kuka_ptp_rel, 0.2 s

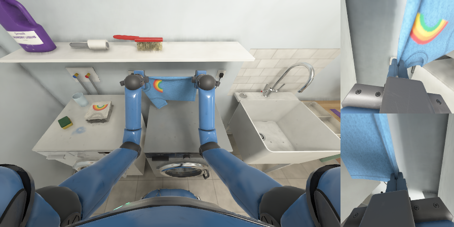R joints -6 34 106 -6 -78 -86, 742 -166 326, 89 -1 -45, 45 0 89, 5. L joints -6 34 106 -5 -78 -87, 742 169 326, 89 0 -46, -46 1 -89, 4. Torso joints 670. Base. Camera 108 0 740, 63 0 -77, 0 -100 0

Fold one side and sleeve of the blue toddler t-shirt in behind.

R: PTP_REL {A1 0.13, A2 -0.17, A3 -1.15, A4 0.07, A5 2.66, A6 0.23}
R: GRIP(6.6)
L: PTP_REL {A1 0.11, A2 -0.16, A3 -1.17, A4 -0.03, A5 2.57, A6 0.06}
L: GRIP(6.6)
